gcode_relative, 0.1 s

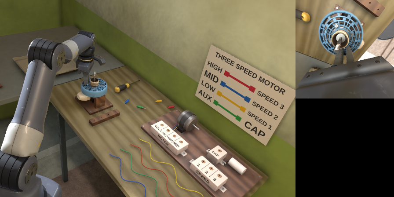R 643 -16 126, 1 -1 -100, -100 -9 -1, 12. Base. Camera -387 -394 869, 80 5 -60, 17 -98 14

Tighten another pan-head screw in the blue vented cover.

G91 G1 X0.0 Y0.0 Z0.0 A0.0 B0.0 C0.0 S21.8
